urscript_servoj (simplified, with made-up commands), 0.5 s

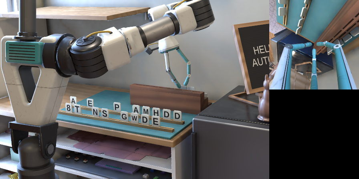R joints 120 41 -111 85 -87 98 -136, 611 -271 140, -3 -33 -94, 100 -7 -1, 21, tips 0 -17 199, 15 9 200, -14 8 200. Torso joints 230. Base. Camera -1032 -937 615, 85 46 -27, 46 -89 -5
servoj([2.0934, 0.7182, -1.9340, 1.4769, -1.5243, 1.7164, -2.3791])
rq_move(225)
set_thumb([0.000, -0.017, 0.199])
set_index([0.015, 0.009, 0.200])
set_middle([-0.014, 0.008, 0.200])
set_torso([0.230])
set_base([0.000, 0.000, 0.0000])

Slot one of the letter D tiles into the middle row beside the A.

servoj([2.0367, 1.1558, -1.9028, 1.8448, -1.4782, 1.4919, -2.4075])
set_thumb([0.000, -0.016, 0.199])
set_index([0.015, 0.008, 0.200])
set_base([0.000, 0.000, -0.0002])
